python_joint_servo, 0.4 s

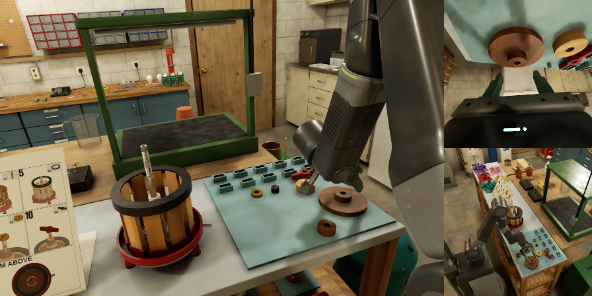R joints 9 40 120 -98 36 -29, 486 -193 76, 25 -63 -73, 93 36 0, 66. Torso joints 514. Base. Camera -14 273 471, 88 -24 -41, -29 -96 -7
arm.servo_j([0.160, 0.701, 2.099, -1.704, 0.633, -0.505])
arm.gripper.move(0.066)
torso.move(0.514)
base.move(0.000, 0.000, 0.000)

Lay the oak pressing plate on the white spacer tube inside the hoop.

arm.servo_j([0.162, 0.728, 2.100, -1.742, 0.637, -0.459])
